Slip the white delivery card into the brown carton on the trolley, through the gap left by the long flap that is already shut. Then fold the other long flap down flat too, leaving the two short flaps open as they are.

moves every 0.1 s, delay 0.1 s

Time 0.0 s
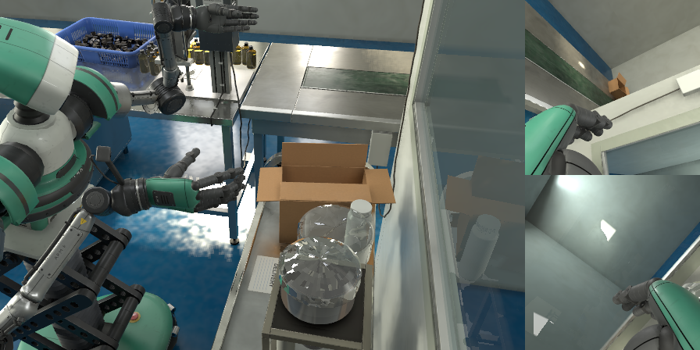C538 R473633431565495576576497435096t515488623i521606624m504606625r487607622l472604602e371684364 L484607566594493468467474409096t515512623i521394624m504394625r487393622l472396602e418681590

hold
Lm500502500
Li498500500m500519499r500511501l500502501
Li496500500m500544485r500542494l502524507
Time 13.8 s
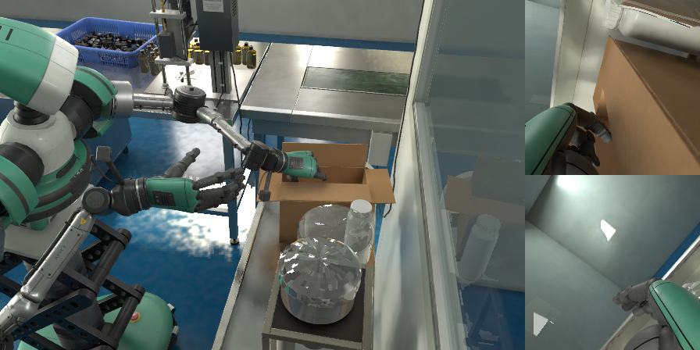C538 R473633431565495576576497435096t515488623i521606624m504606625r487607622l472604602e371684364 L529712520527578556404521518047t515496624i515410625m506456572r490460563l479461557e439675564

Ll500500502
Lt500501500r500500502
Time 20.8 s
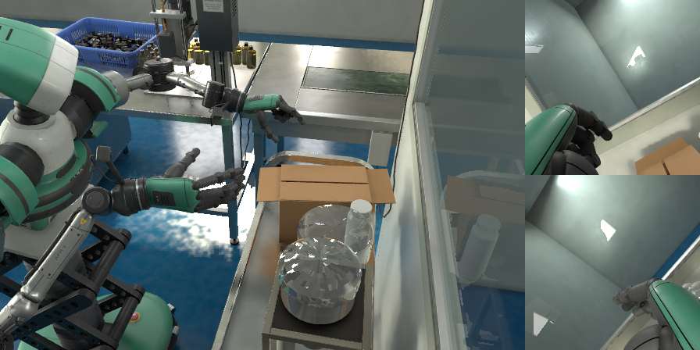C538 R473633431565495576576497435096t515488623i521606624m504606625r487607622l472604602e371684364 L512671522563576484424565503051t515499624i515409625m506456574r490460566l479461559e413667599

hold
hold
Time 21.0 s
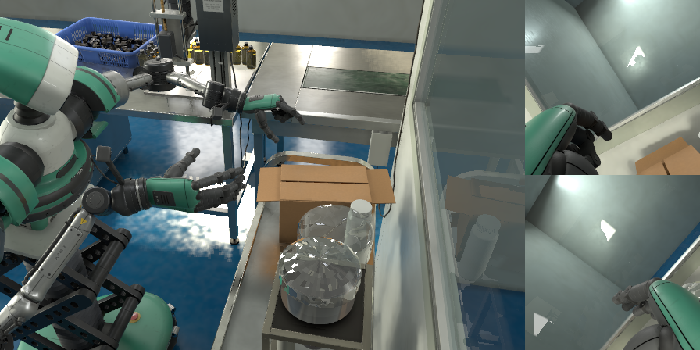C538 R473633431565495576576497435096t515488623i521606624m504606625r487607622l472604602e371684364 L512671522563576484424565503051t515499624i515409625m506456574r490460566l479461559e413667599

done
